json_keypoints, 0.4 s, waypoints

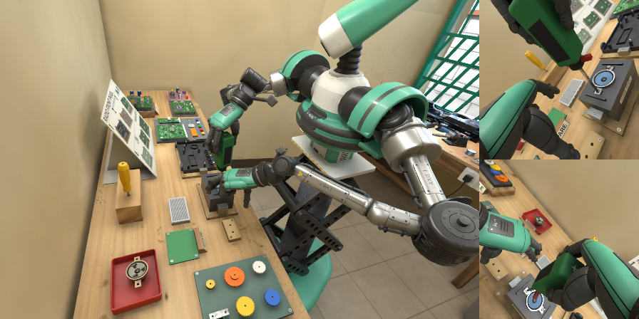R 424 19 244, 0 4 -100, 94 34 2, 36, tips 16 19 124, 23 70 125, 6 70 124, -10 43 56, -22 42 51. L 426 113 133, 16 -13 -98, -80 57 -20, 96, tips 15 12 123, 24 -106 124, 6 -106 126, -10 -40 66, -22 -39 60. Base. Camera 634 612 630, -34 -76 -55, -93 34 12
{"right": {"points": [423.9, 14.6, 363.6, 398.2, 9.8, 243.2, 450.6, 28.6, 244.1], "thumb": [15.9, 19.4, 124.1], "index": [22.6, 70.2, 125.2], "middle": [6.3, 69.7, 124.2], "ring": [-10.2, 42.8, 55.8], "little": [-22.0, 42.1, 50.7]}, "left": {"points": [407.2, 128.2, 250.5, 380.0, 146.1, 121.2, 472.3, 79.9, 144.7], "thumb": [15.1, 12.2, 122.8], "index": [23.8, -105.9, 124.3], "middle": [6.0, -105.9, 125.6], "ring": [-9.5, -40.0, 66.1], "little": [-21.6, -38.8, 59.8]}, "base": [0.0, 0.0, 0.000]}

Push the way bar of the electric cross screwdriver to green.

{"right": {"points": [424.2, 14.9, 356.1, 405.3, 12.3, 235.9, 442.9, 25.8, 236.3], "thumb": [17.9, 56.4, 111.1], "index": [21.8, 51.3, 119.3], "middle": [5.8, 53.7, 118.0], "ring": [-10.6, 42.1, 56.1], "little": [-21.6, 42.1, 50.7]}, "left": {"points": [408.2, 128.3, 250.0, 380.9, 146.1, 120.8, 473.2, 80.1, 144.2], "thumb": [15.5, 12.0, 123.4], "index": [23.2, -105.5, 124.2], "middle": [5.9, -106.1, 125.5], "ring": [-9.5, -40.1, 66.2], "little": [-20.7, -39.1, 60.1]}, "base": [0.0, -0.2, 0.000]}
